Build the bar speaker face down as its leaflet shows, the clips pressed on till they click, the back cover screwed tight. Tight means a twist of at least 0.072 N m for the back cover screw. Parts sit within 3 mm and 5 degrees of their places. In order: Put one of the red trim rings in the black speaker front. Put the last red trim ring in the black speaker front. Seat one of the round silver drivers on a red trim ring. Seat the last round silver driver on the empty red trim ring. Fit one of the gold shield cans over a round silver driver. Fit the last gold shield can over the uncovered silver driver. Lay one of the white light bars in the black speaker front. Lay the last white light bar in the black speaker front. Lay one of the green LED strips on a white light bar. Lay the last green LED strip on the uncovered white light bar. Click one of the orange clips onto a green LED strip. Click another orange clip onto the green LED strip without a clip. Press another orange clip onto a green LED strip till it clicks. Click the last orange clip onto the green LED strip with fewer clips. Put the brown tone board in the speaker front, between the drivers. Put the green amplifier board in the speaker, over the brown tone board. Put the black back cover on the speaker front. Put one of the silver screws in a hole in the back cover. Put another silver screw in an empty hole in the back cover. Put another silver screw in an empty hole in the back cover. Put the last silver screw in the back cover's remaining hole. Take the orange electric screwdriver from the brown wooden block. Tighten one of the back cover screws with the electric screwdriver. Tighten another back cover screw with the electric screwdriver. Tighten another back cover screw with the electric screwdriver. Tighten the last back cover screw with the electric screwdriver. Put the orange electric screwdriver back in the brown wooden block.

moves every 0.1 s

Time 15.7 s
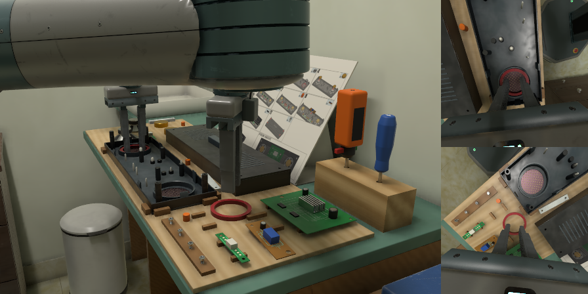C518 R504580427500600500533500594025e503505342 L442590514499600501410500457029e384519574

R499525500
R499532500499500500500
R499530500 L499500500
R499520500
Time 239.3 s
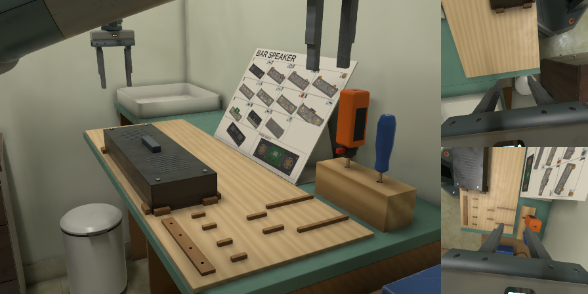C518 R547526436500600501590500543058e504481365 L417559584501600500410500456070e332506586

hold
hold
hold
hold
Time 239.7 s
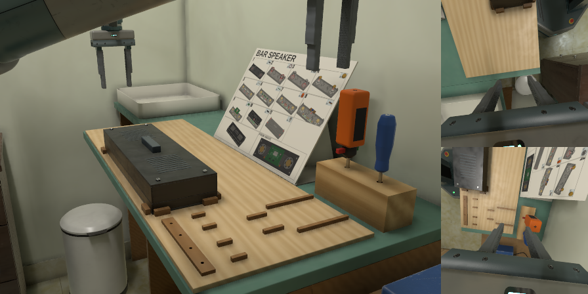C518 R547527436499600501590500543058e504481365 L417559584501600500410500456070e332506586

done
